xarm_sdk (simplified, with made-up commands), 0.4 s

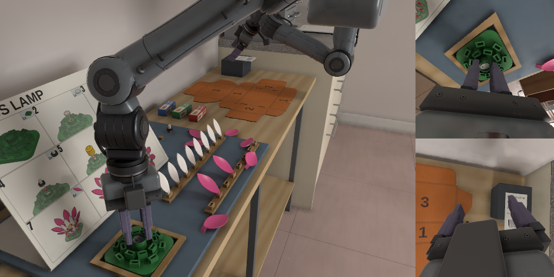R 494 -309 133, 60 -11 -79, 27 -90 33, 94. L 198 741 56, -7 6 -100, -65 -76 0, 25. Base. Camera -158 1121 512, 43 -78 -46, -88 -48 0
right.set_servo_cartesian([493.8, -309.0, 132.8, 157.1, -31.0, 28.9])
right.set_gripper_position(850)
left.set_servo_cartesian([197.9, 740.5, 56.4, 179.8, 5.5, -40.4])
left.set_gripper_position(226)
base.move(0.0, 0.0, 0.0)

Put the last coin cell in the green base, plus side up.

right.set_servo_cartesian([493.5, -309.0, 132.8, 157.1, -31.0, 28.9])
left.set_servo_cartesian([197.3, 741.4, 64.2, 180.2, 0.2, -40.3])
left.set_gripper_position(72)
base.move(-0.1, 0.0, 0.0)
